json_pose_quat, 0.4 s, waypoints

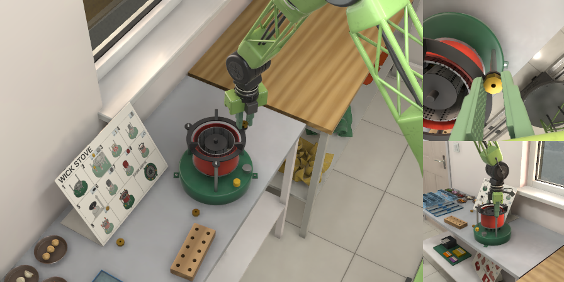R 762 -174 171, 0 0 -100, -59 -81 0, 20. Base. Camera 246 886 1445, 33 -57 -75, -86 -51 0
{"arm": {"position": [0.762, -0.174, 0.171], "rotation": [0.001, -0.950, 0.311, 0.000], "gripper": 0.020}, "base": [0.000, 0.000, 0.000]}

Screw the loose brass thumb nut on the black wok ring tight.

{"arm": {"rotation": [0.001, -0.796, 0.606, 0.000], "gripper": 0.010}}
